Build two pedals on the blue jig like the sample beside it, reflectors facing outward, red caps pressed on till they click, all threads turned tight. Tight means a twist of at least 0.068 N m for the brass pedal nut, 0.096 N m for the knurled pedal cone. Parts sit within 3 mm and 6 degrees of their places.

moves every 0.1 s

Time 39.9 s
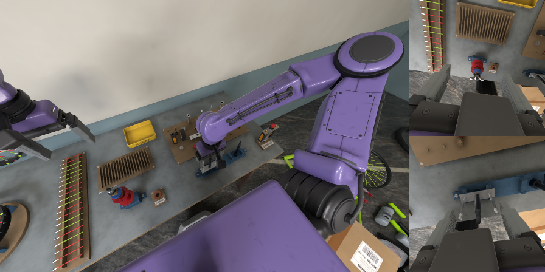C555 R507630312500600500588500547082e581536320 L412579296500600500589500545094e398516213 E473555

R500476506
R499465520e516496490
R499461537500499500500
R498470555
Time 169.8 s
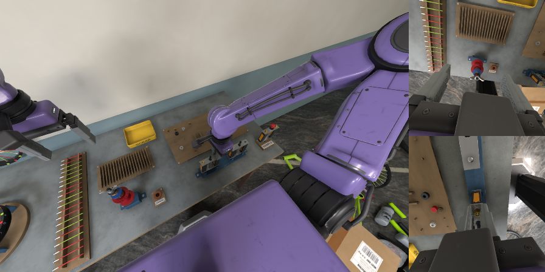C555 R515628315499600500554500416016e584526311 L412580296500600500589500545094e399516214 E473555

R500500500500452500500e513521510
R500500500500434500500
R500500500500426500500e517530513
R500500500500423500500
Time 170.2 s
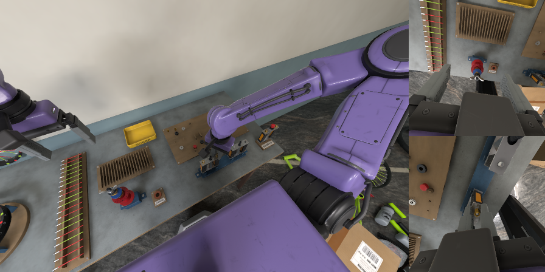C555 R515628315500600500592500462016e588533314 L412579296500600500589500545094e399516213 E473555

R500500500500421501500e515529510
R500500500500421501500
R500500500500421501500e511525507
R501500500500421500500
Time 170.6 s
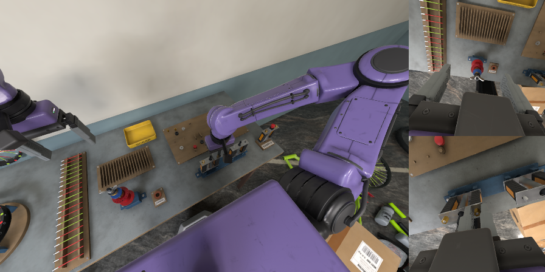C555 R515628315500600499589501546016e593541317 L412580296500600500589500545094e399516213 E473555

R500500500500421500500e508522506
R500500500500421500500
R500500500500421501500
R500500500500421501500e507517503
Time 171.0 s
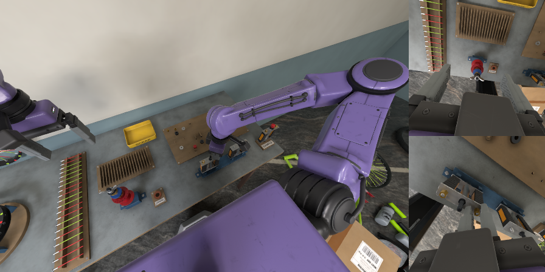C555 R515628315500600499522501597016e595547318 L412579296500600500589500545094e399516213 E473555

R500500500500421501500
R500500500501421501500
R500500500501420501500e504514502
R500500500500420500500
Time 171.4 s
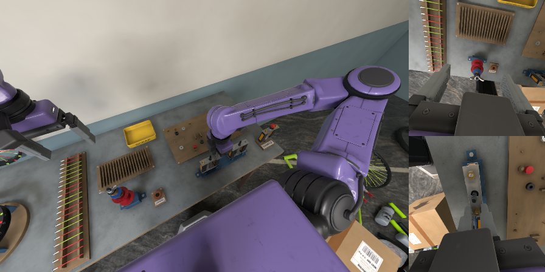C555 R515628316499600500440500580016e596552319 L412579296500600500589500545094e399516213 E473555

R500500500500421500500
R500500500500421500500e503514503
R500500500500421501500
R500500500500421501500
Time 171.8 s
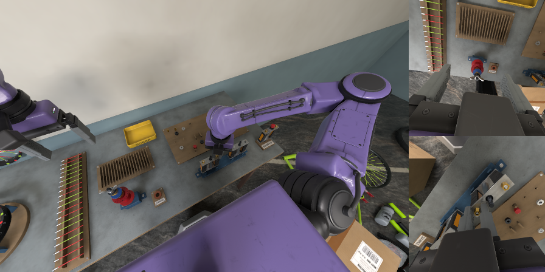C555 R515628315500600500400500505016e597556320 L412580296500600500589500545094e399516213 E473555

R500500500500421501500
R500500500500421501500
R500500500500424501500
R500500500500445500500
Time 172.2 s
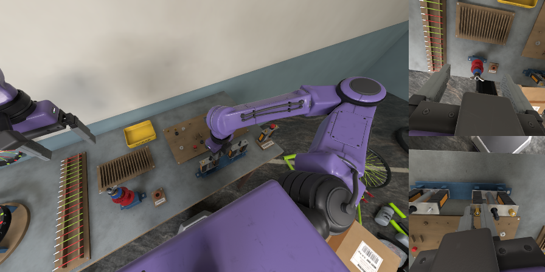C555 R515628316500600499431499427016e598559320 L412580296500600500589500545094e399516214 E473555

R500500500500468500500
hold
hold
hold
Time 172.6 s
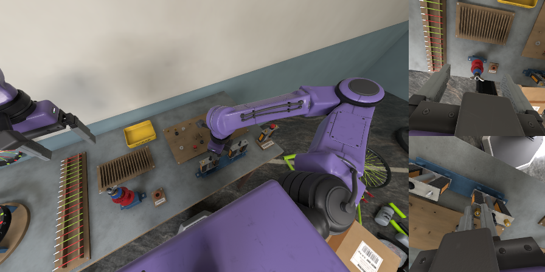C555 R515628316500600499454500411016e597559320 L412580296500600500589500545094e399516213 E473555

hold
R500500500500500500484
hold
hold
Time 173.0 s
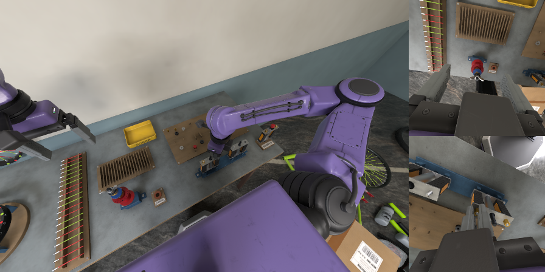C555 R515628316500600499454500411009e597559320 L412580296500600500589500545094e399516214 E473555

hold
R500500500500504500500
R500500500500524500500e501503500
R500500500500548500500
R500500500500566500500
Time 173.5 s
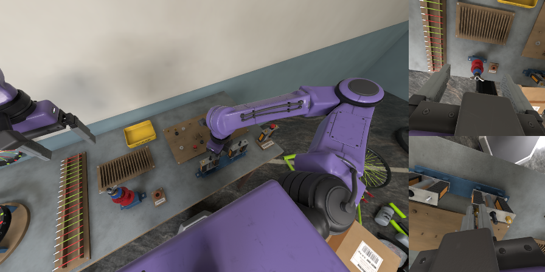C555 R515628316500600499437500423009e597560320 L412580296500600500589500545094e399516214 E473555

R500500500500575500500
R500500500500578500500
R500500500500579499500e498490499
R500500500500579499500
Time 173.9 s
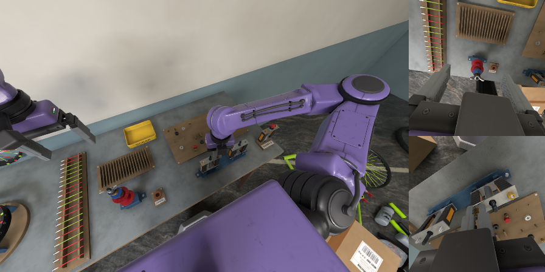C555 R515628316499600499401499484009e597557320 L412580296500600500589500545094e399516214 E473555

R500500500500579499500
R500500500500579499500e497489499
R500500500500580499500
R500500500500580500500
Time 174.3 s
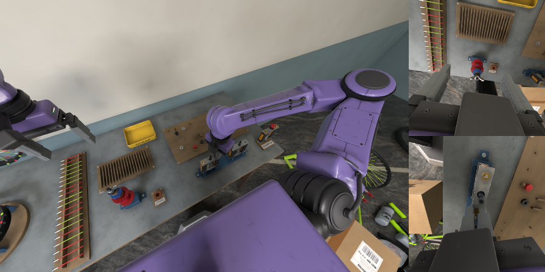C555 R515628316500600500432500573009e596553319 L412579296500600500589500545094e399516214 E473555

R500500500500580500500e497487497
R500500500500579500500
R500500500500579499500e496486498
R500500500500579499500
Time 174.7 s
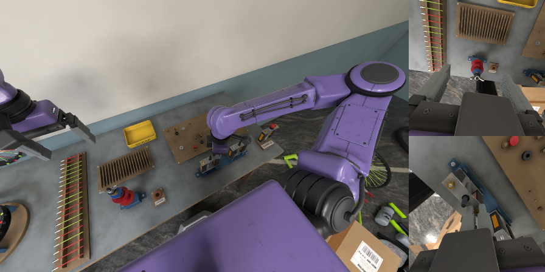C555 R515628315500600500512500599009e595548319 L412579296500600500589500545094e399516214 E473555

R500500500500580500500
R500500500500580500500e494481495
R501500500500580500500
R500500500499579500500e492479494
